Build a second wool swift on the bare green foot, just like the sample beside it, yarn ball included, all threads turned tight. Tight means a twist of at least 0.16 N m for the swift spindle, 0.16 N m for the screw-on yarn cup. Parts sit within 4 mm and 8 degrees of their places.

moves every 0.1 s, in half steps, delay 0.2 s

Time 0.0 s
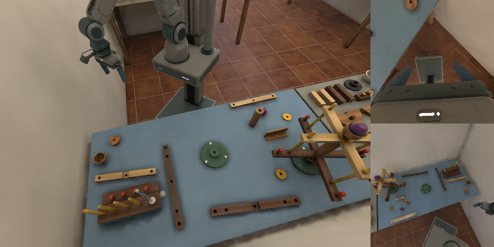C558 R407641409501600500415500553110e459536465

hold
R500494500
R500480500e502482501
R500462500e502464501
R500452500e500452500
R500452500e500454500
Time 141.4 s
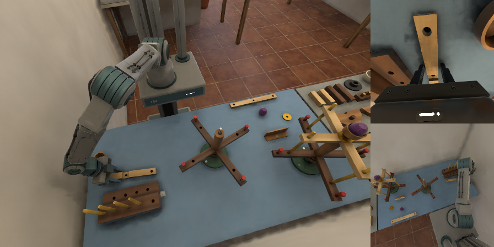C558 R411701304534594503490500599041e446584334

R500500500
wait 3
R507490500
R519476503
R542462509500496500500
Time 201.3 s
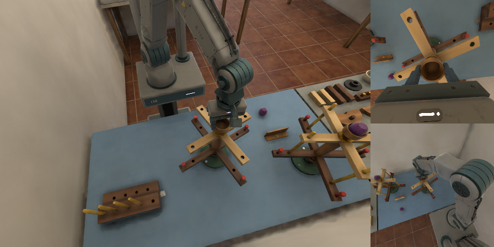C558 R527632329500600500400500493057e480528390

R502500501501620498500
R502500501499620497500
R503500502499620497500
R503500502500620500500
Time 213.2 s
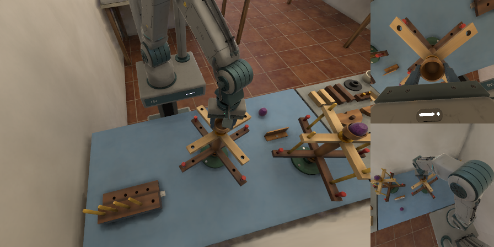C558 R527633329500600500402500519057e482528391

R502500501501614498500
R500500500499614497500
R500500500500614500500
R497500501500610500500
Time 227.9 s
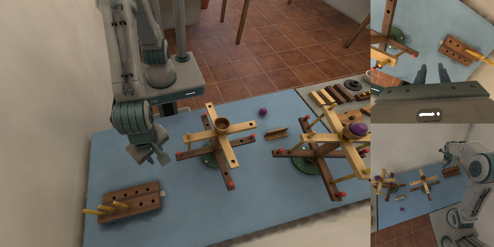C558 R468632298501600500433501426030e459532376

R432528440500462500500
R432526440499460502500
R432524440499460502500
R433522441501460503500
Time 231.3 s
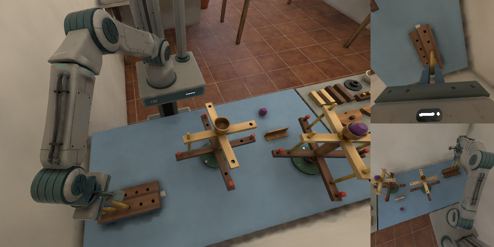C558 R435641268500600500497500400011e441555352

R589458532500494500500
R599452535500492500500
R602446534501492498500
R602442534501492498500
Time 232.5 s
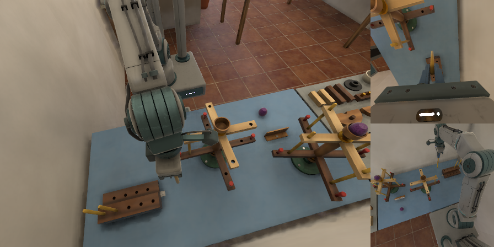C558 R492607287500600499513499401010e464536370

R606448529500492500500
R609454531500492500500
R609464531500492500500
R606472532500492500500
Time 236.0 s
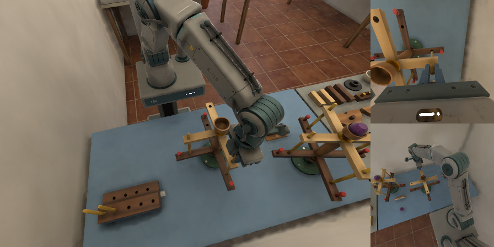C558 R535633299500600500523500403011e482544363

R499514502502500494500
R497520501
R498520499
R498520499
R496516499
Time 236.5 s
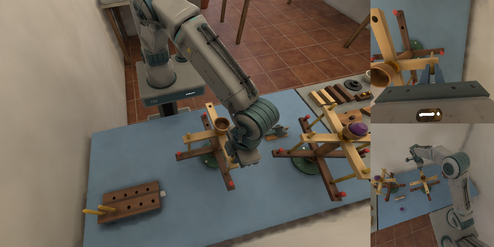C558 R535635299502600500523500403011e481544363

R496510499
R498504499498500499500
R500500500
hold
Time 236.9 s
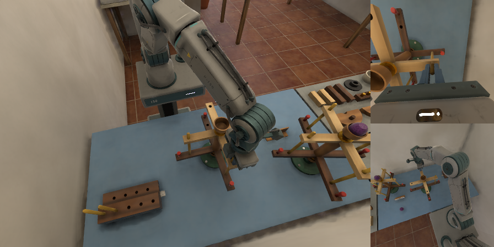C558 R534638299503600501523500403011e481545362

hold
R500500500500500500515
hold
hold
hold
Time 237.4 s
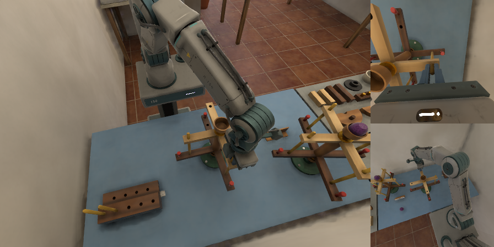C558 R534638299503600500523500403022e481545362

R500488500
R500470500
R496458499
R488462499
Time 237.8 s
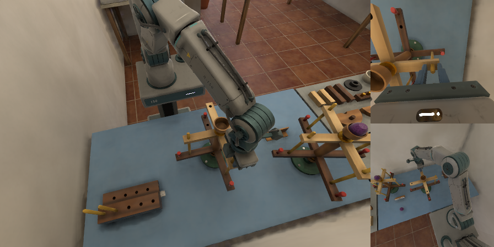C558 R535638299503600501523500403026e481545362

R469476496
R442488493
R414498489
R395502485
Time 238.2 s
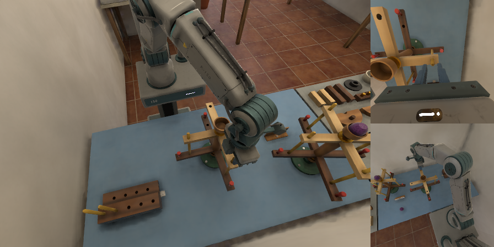C558 R532631298503600500523500403026e479542364

R385506482499500502504
R383508478
R384512476
R385514472502500501500
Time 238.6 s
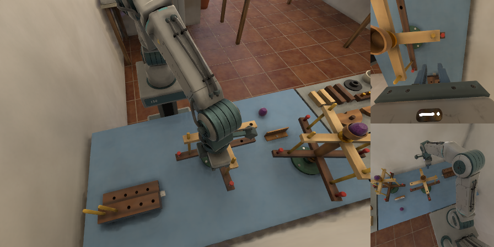C558 R510631295502600500523499403030e468538367

R385516467
R387520464
R388522462499500502500
R392524460
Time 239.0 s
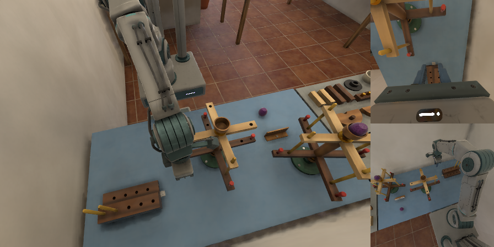C558 R486634289502600500523500403030e458539365

R392524457
R393526455501500503500
R391526454
R394524454
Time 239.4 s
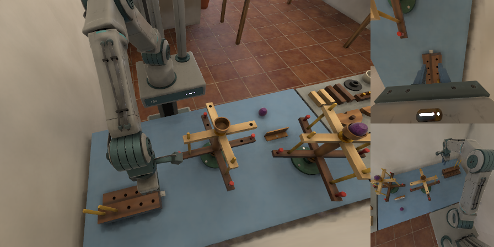C558 R467638282502600500524500403030e452543361

R392522457
R391520459
R394518464
R407514470499500502500
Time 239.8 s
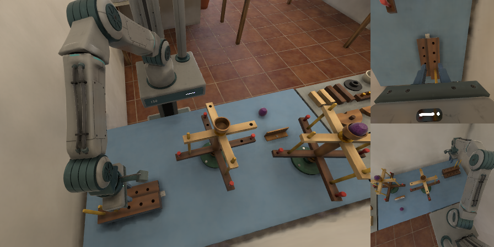C558 R443644272501600500524500403030e440553353

R426512478
R445512485
R463510490
hold
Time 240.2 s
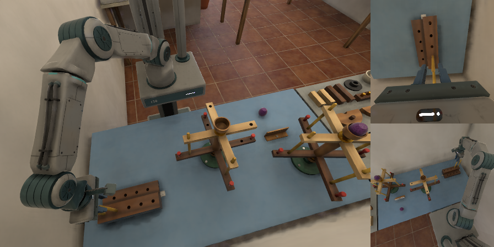C558 R425647266501600500524500403030e434561349

R497502501
R502500501
hold
hold
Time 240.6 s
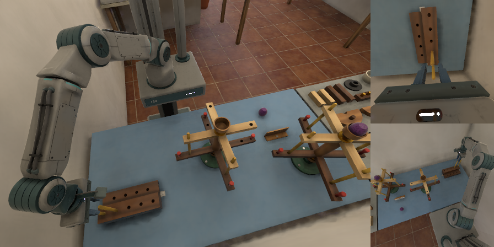C558 R422648265500600500524500403030e433562349

hold
R500520500
R501540498
R501552498
R501546498
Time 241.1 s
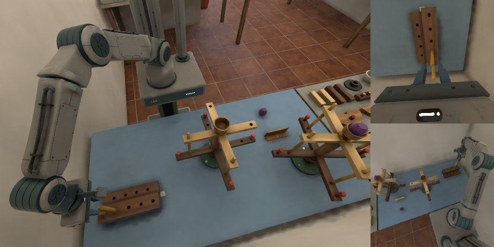C558 R422650265500600500524500403030e432563348

R500530500
hold
hold
R502500501500500500470
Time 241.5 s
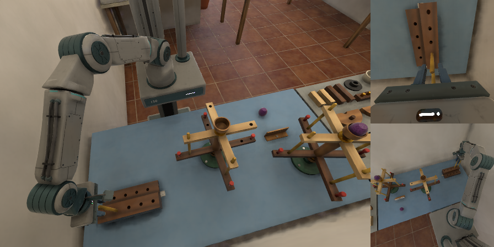C558 R422658265500600500524500403030e432566346

hold
hold
hold
hold
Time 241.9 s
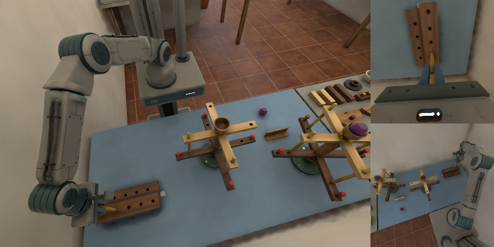C558 R422658265500600500524500403011e432565346

hold
R500480500
R500456500
R500430500
R500420500
R505432503
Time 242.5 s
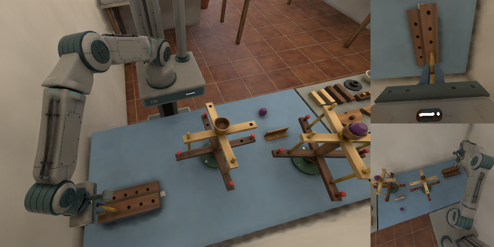C558 R422654265500600500524500403011e432564347

R509448511
R526464529502500501500
R543468548
R560466566
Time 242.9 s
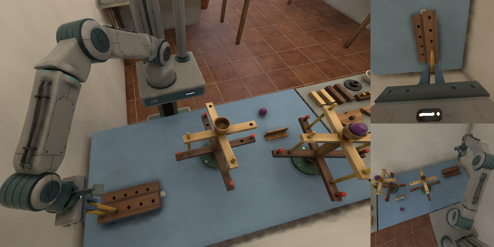C558 R423640266500600500524500403011e434556352

R569462577
R573458582
R573458582
R571456581
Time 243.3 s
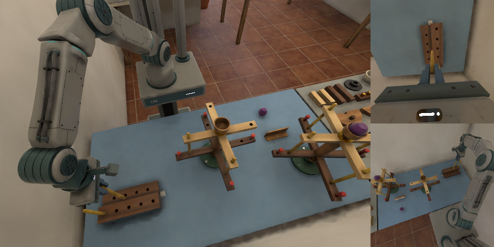C558 R435633280500600500524500403011e441542365

R571454581
R572452579
R572450576
R572450576
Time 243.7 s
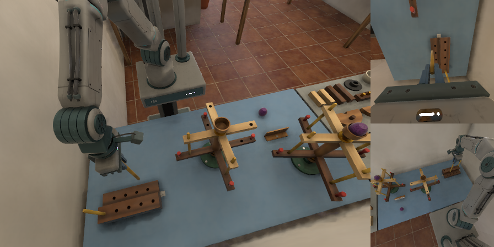C558 R448625294500600500524500403011e447533376

R572450576
R574450577
R576448574
R577450572
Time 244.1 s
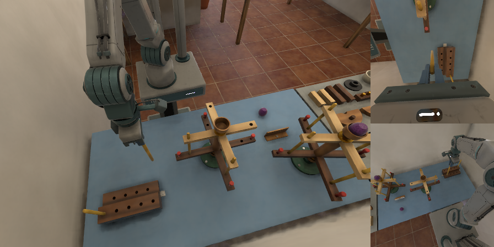C558 R463615310500600500523500403011e454525392

R577452572
R580454572
R580456572
R585462571
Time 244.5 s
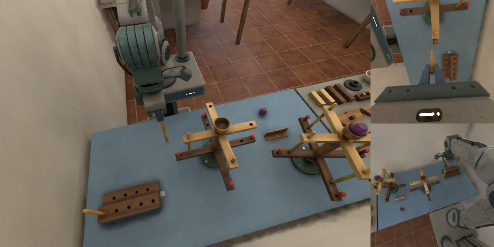C558 R480604326499600500523500403011e462521411

R585466571
R588470570499500497500
R588476570
R589482568
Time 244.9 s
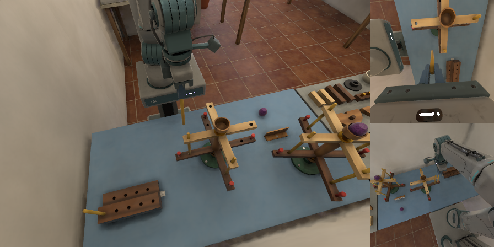C558 R495597339499600500524500403011e465520420

R585488563
R571496552e509502515
R555502541
R539510528
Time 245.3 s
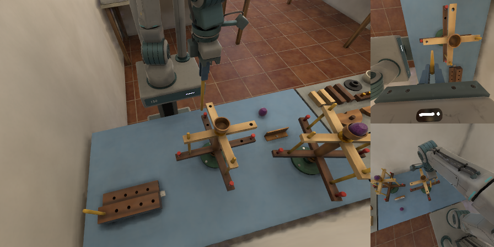C558 R512593353500600500523500403011e466521427

R529516522
R516512513
R507504504
R500500500
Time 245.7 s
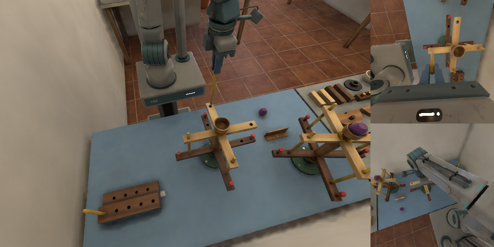C558 R521595360500600500523500403011e467521428

hold
hold
hold
hold
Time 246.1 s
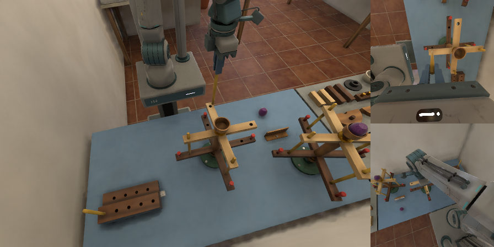C558 R522595360500600500523500403011e467521428

R492508497500500500509
R486516496
R486524496
R494528498500500500509
R499538502
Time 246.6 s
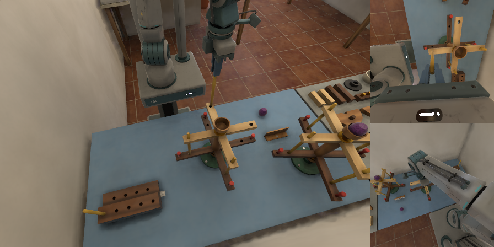C558 R520598360500600500523500403011e467521428

R502546501
R499560502
R500570500
R500576500
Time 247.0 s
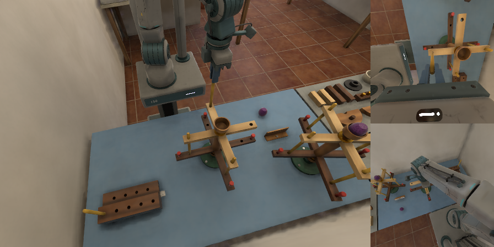C558 R520607360500600500523500403012e467521425

R500576500500500500509
R500574500
R500570500
R501558498
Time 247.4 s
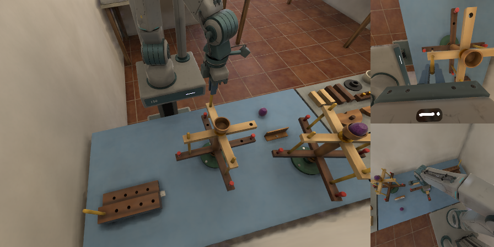C558 R520623360500600500523500403012e467521416

R501546498
R501526498
R498510499
hold
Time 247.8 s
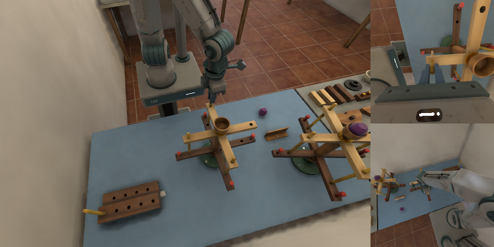C558 R520632360500600500523500403012e467522408

hold
hold
R497506501500500500490
R496512499
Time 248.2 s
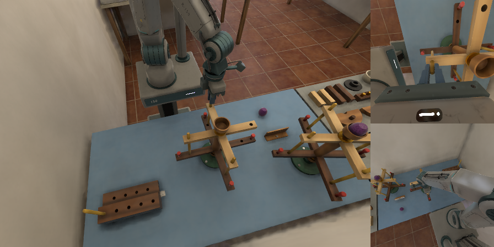C558 R520633360500600500523500403012e467522408

R496518499
R498520499
R500520500
R500518500
